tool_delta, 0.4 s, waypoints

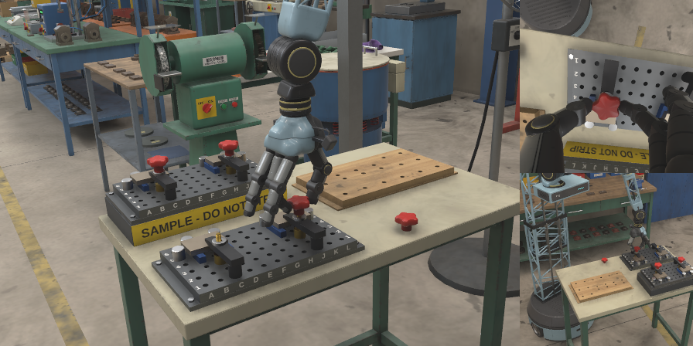R 49 463 1078, 0 100 0, -82 0 -58, 40, tips 0 -34 176, 30 98 175, 0 30 178, -30 98 175. Camera 570, -2 35 94, 100 6 0

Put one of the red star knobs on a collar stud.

R499501500500500603485t500512497i500500500m500482495r500500500
